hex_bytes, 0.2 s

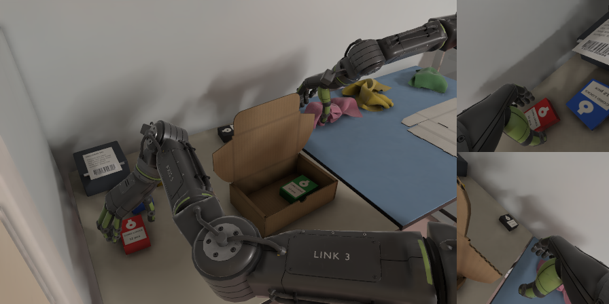R 213 486 853, -6 100 7, -60 -10 79, 72, tips 15 4 125, 21 91 125, 4 90 126, -13 91 122, -28 93 108. L -230 571 532, 0 100 0, 91 0 42, 70, tips 15 -4 125, 21 -89 126, 4 -89 125, -13 -90 122, -27 -88 110. Base. Camera 616, -2 59 81, 100 3 0

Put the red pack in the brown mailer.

8008008008008008003F98008008008008008008008008008008008008008008008057F48D980080080044B800800800800800800800800800800800800800800800800800800
